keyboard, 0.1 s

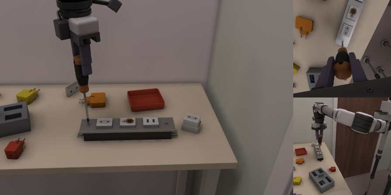R -141 272 568, 1 100 2, 58 1 -81, 28. Base. Camera 474, 1 53 85, 100 -2 0

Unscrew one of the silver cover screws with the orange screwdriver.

> s1 e13 x10
